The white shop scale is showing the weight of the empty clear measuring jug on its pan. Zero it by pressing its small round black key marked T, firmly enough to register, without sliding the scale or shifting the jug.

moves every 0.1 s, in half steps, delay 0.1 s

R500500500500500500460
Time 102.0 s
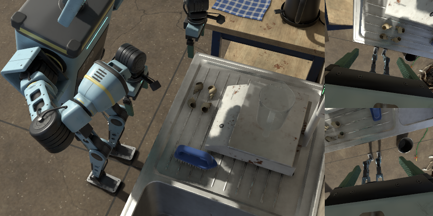C556 R463784448500600500463500407110e409742396 L516790517501600500463500407110e501741592

R516506502499500498460
R538516503497500492460
R567528506496500486460
R589538511493500483460
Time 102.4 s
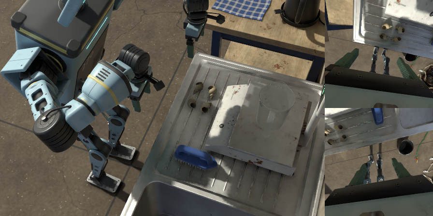C556 R468787449504600498463500407064e411743397 L516790517501600500463500407110e501741592

R602544512492500481460e555508528
R604546512494500480460
R602546512493500478472
R602550512493500478500
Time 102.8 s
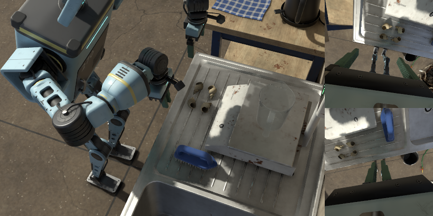C556 R490796451517598493463500407007e422745402 L516790517501600500463500407110e501741592

R600548513493500478500
R599552511491500479500
R598556509491500479500
R597558508493498478500e547532538
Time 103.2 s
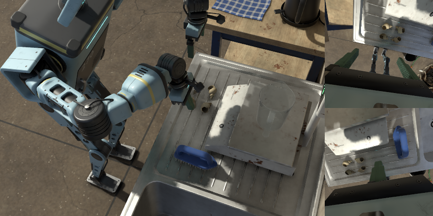C556 R508806453530595488463500407000e434751410 L516790517501600500463500407110e501741592

R586560503493498478500e539532534
R574560499494500480500
R558550497494500484500
R540542495497500488500
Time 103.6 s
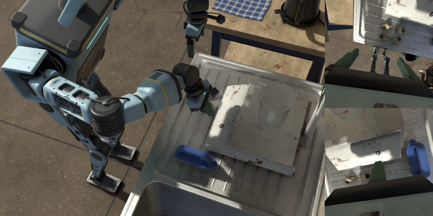C556 R527818454543589483464500407000e443758417 L516790517501600500463500407110e501741592

R524526496
R508510497499500496500
R500502500499500498500
hold
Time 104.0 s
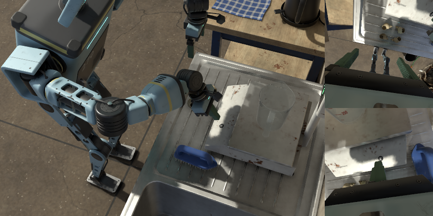C556 R533824453548586482464500407000e446762420 L516790517501600500463500407110e501741592

hold
R502502499
R502506496
R504510495
R504510495
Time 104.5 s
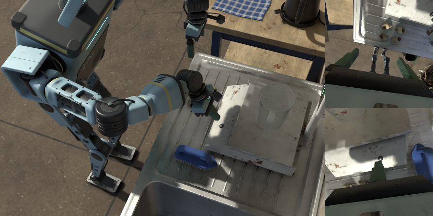C556 R533825453548586481464500407000e446763420 L516790517501600500463500407110e501741592

R502510496
R502510496
R504510495
R505510497
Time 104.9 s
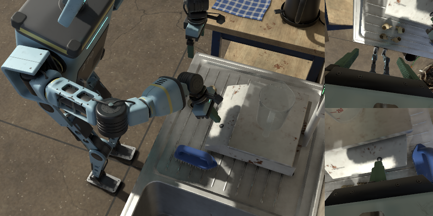C556 R533827452548586481464500407000e446764420 L516790517501600500463500407110e501741592

R503510498
R503510498
R505508497
R505508497
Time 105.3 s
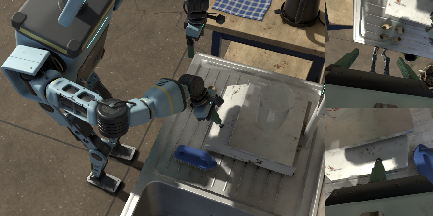C556 R534829451548586481464500407000e446765420 L516790517501600500463500407110e501741592

R503508498
R504510499
R506510498
R505508497
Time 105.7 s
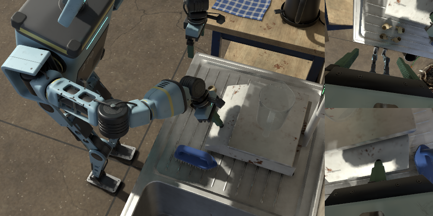C556 R535831451548586481464500407000e447767420 L516790517501600500463500407110e501741592

R503506498
R503506498
R503508498
R503508498
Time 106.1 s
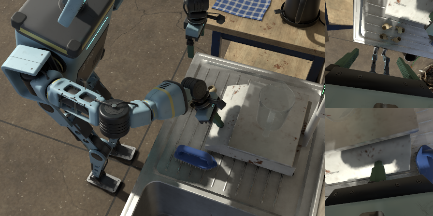C556 R536833450548586481464500407000e447768421 L516790517501600500463500407110e501741592

R503508498
R505510497
R500502500
hold
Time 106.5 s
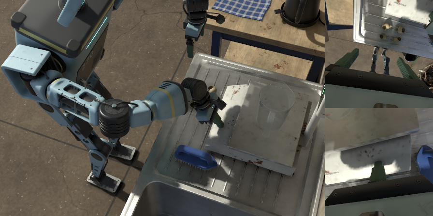C556 R537833450548586481464500407000e447768421 L515790517501600500463500407110e501741592

R502502499
hold
hold
hold
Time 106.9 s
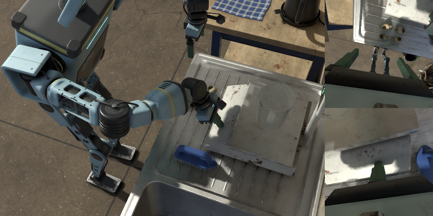C556 R536833450548586481464500407000e447768421 L516790517501600500463500407110e501741592

hold
hold
R492486503
R481468508500500500540
R469444511500500500540
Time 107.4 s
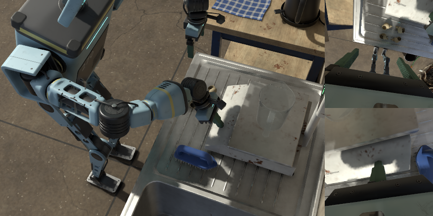C556 R536832451548586481464500407000e447767421 L516790517501600500463500407110e501741592

R460428515500500500540
R456420517500500500540
R456422517500500500540
R463434513501500502540
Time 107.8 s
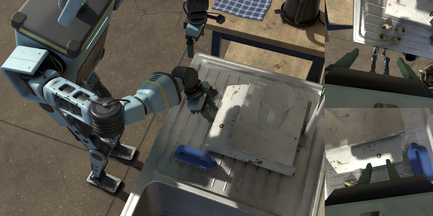C556 R528818454549585481464500407048e443759416 L516790517501600500463500407110e501741592

R472452512501500502540
R481470508498500501534
R491482504
R497494502
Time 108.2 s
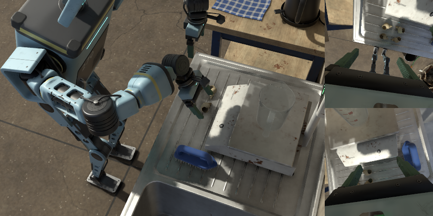C556 R521806456548586481464500407105e439752414 L516790517501600500463500407110e501741592

hold
R500500500
hold
hold
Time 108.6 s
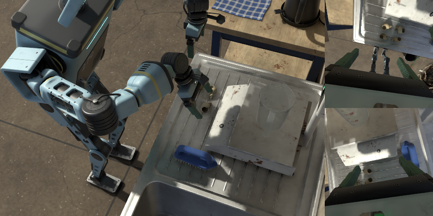C556 R521805456548586481464500407110e439752415 L516790517501600500463500407110e501741592

hold
hold
hold
hold
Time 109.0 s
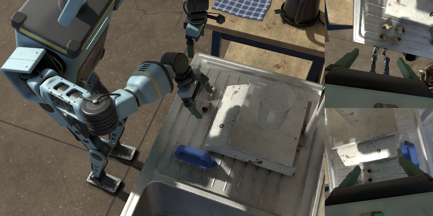C556 R521805456548586481464500407110e439752414 L516790517501600500463500407110e501741592

hold
hold
hold
hold
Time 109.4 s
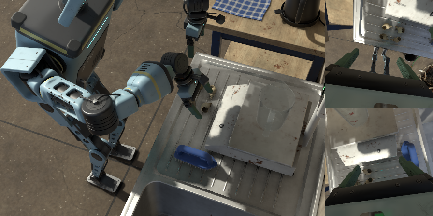C556 R521805456548586481464500407110e439752414 L516790517501600500463500407110e501741592

done
